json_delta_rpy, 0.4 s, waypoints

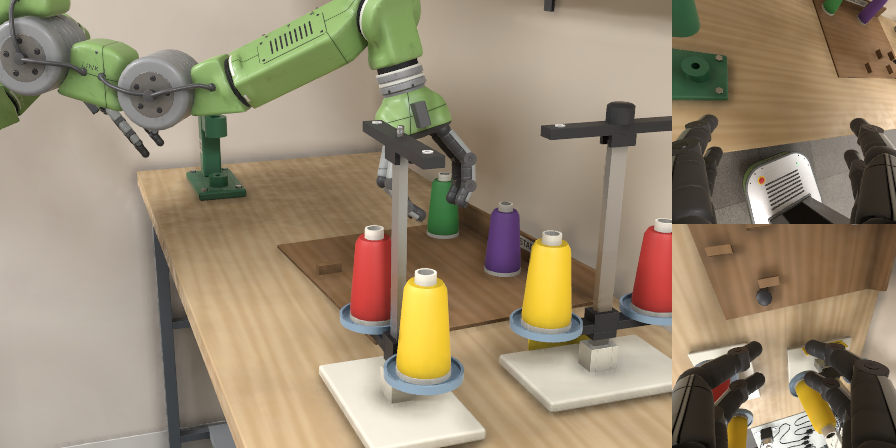R 510 -535 189, 19 -23 -95, 94 -23 24, 42, tips 18 -29 146, 18 29 146, -18 29 146, -18 -29 146. L 346 199 147, 45 -47 -76, -32 -88 35, 126, tips 18 74 147, 18 -74 147, -18 -74 147, -18 74 147. Base. Camera -117 -1440 516, 45 84 -31, 88 -47 -1

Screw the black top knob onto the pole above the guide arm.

{"right": {"position": {"x": 6.3, "y": 16.8, "z": -119.2}, "rotation": {"roll": 13.6, "pitch": 10.8, "yaw": 1.8}, "thumb": {"thumb_x": 0.0, "thumb_y": -0.1, "thumb_z": 0.0}, "index": {"index_x": 0.0, "index_y": -1.0, "index_z": 0.0}, "middle": {"middle_x": 0.0, "middle_y": -0.3, "middle_z": 0.1}, "ring": {"ring_x": 0.0, "ring_y": 0.3, "ring_z": 0.1}}, "left": {"position": {"x": -0.3, "y": -0.3, "z": 0.1}}, "base": {"forward": -0.1, "left": -0.1, "turn_left": 0.0}}
